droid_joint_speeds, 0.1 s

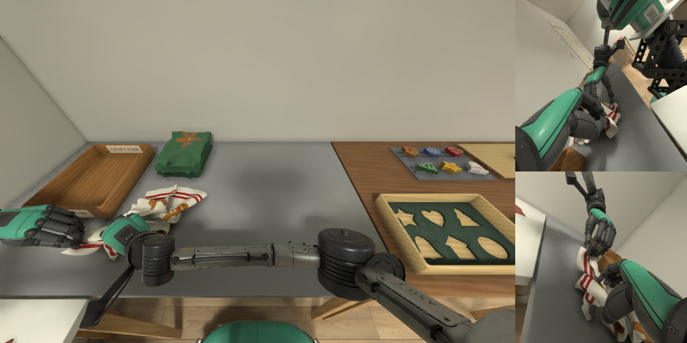R joints 55 -7 -89 91 1 -46 52, 336 337 40, 23 41 -88, 45 76 47, 50, tips 15 14 124, 21 79 125, 4 79 125, -13 80 121, -28 82 109. L joints 99 98 -114 83 154 -88 -116, 321 443 72, 4 -43 -90, -7 90 -43, 0, tips 16 -46 121, 20 -57 125, 4 -56 124, -13 -52 122, -28 -54 109. Torso joints 227. Base. Head 0 36. Camera 150 0 481, 71 0 -70, 0 -100 0

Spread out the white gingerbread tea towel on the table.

[-0.06, -0.01, -0.02, -0.08, -0.07, 0.07, 0.02, 0.48, 0.000, 0.000, 0.000, 0.000, 0.000, 0.000, 0.000, 0.000, 0.000, 0.000, 0.000, 0.000, 0.000, 0.000, 0.000, 0.00, 0.00, 0.00, 0.00, 0.00, 0.00, 0.00, 1.00, 0.000, 0.000, 0.000, 0.000, 0.000, 0.000, 0.000, 0.000, 0.000, 0.000, 0.000, 0.000, 0.000, 0.000, 0.000, 0.000, 0.000, 0.000, 0.00, 0.00, 0.00]
